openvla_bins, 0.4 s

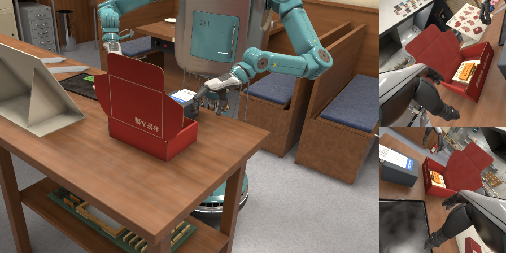R -280 -187 1360, -6 87 48, 25 48 -84, 92, tips 15 -7 125, 21 100 125, 4 100 125. L 55 -53 1130, -30 88 36, 85 8 52, 80, tips 15 1 125, 21 -94 126, 4 -94 125. Base. Camera 630, 6 -87 -48

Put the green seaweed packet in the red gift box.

92 99 176 129 94 106 243 128 128 128 128 128 128 128 128 128 128 128 128 128 128 128 211 128 128 128 128 128 128 128 128 128 128 128 128
